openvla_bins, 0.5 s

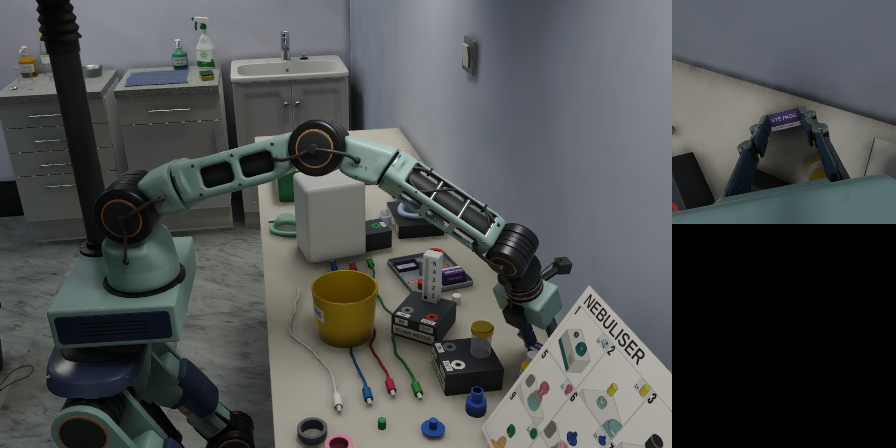R 387 227 1235, 38 66 65, 64 32 -70, 48. Base. Camera 793, -2 -90 -43

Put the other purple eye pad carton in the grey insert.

128 104 116 128 128 128 86 128 128 128
